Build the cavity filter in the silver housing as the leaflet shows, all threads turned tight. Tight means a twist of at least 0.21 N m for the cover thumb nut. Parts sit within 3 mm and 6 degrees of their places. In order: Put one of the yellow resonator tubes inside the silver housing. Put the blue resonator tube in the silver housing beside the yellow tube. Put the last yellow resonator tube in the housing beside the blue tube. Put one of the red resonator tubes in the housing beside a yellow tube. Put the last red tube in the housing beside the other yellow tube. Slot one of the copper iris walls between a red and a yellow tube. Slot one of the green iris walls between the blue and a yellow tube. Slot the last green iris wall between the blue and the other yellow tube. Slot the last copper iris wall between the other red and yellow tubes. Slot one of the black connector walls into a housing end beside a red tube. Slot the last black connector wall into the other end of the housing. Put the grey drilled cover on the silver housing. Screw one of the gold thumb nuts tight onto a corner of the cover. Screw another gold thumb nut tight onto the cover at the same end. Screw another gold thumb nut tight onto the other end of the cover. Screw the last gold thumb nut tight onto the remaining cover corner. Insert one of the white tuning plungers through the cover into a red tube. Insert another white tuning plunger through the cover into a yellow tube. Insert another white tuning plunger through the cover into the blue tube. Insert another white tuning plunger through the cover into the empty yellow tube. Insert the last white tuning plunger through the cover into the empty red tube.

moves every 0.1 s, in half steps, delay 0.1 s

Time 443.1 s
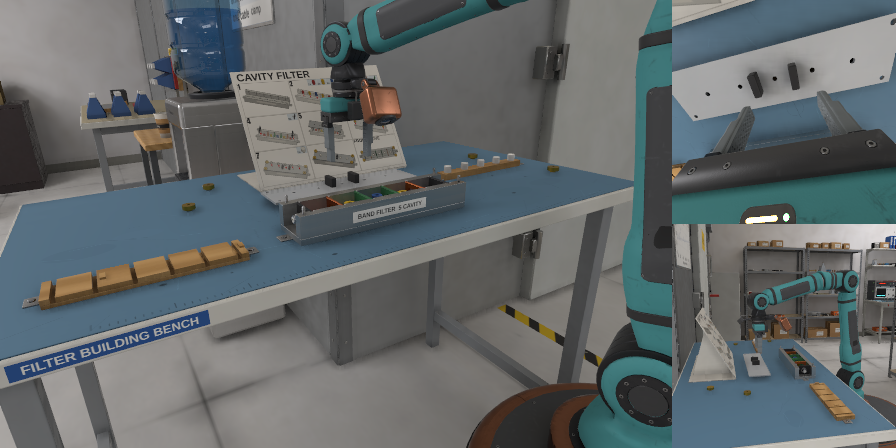C521 R504555494500600499588500548081

R492518503
hold
hold
hold
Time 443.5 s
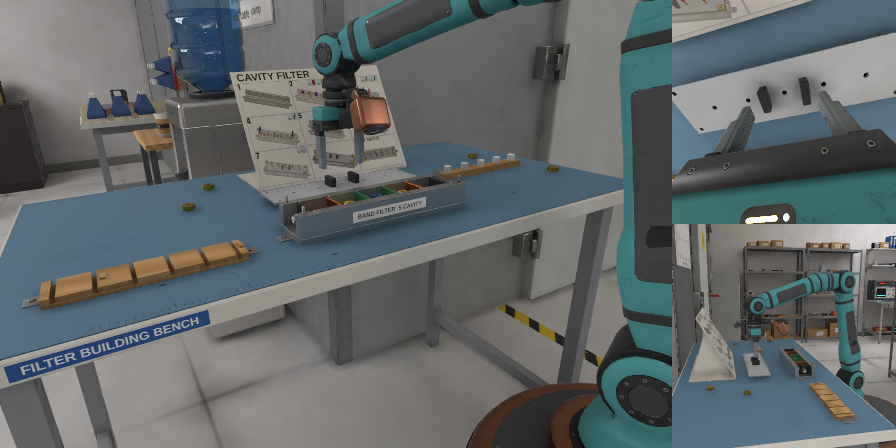C521 R501559496500600500588500547081

hold
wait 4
R504510499
R504524499
R504538499
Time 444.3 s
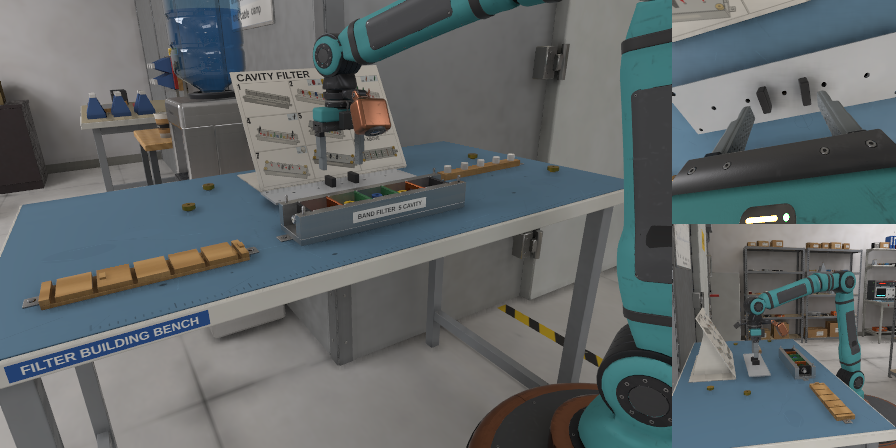C521 R501560496500600500588500547081

R502540498
R502532498
R502522498
hold
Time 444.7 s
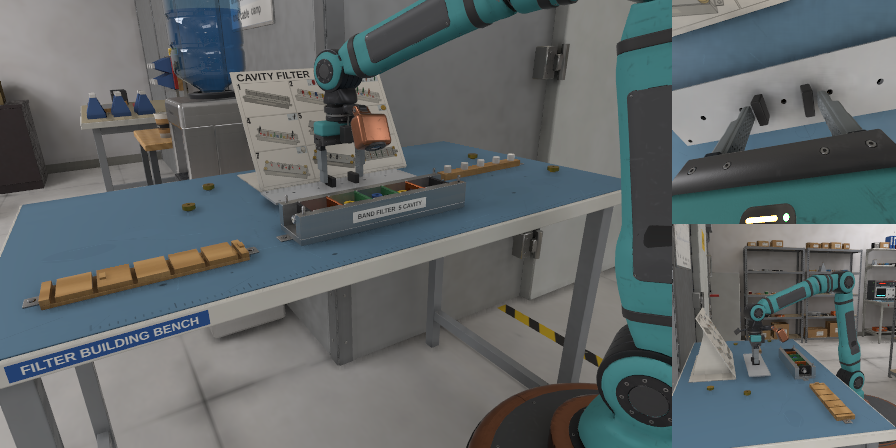C521 R501567496500600500588500547081

hold
hold
R502498498500500500460
R502498498500500500460
R502498498500500500460
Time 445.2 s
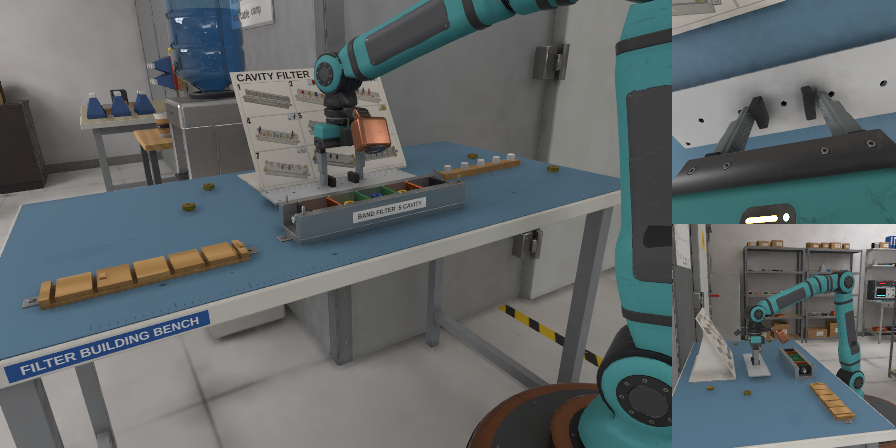C521 R501568496500600500588500547078

R502498500500500500490
R502488498500500500490
R504472497502500500490
R508446485
R514420463
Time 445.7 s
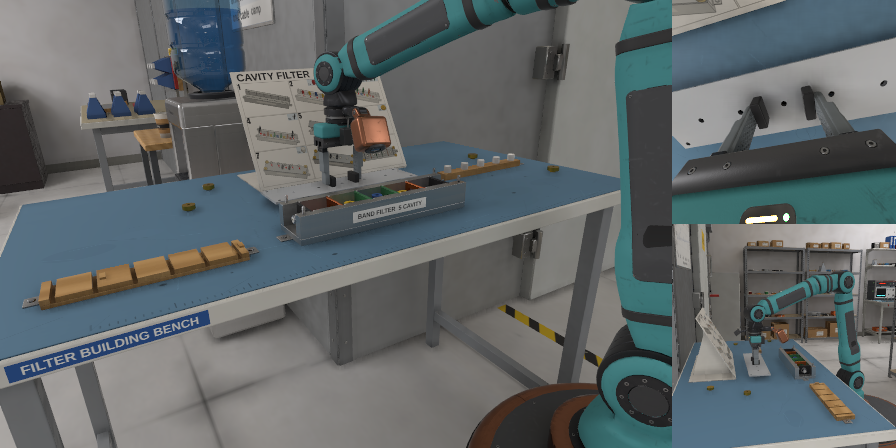C521 R501567496500600500588500547071

R524412433
R533426406
R543448388
R545466377
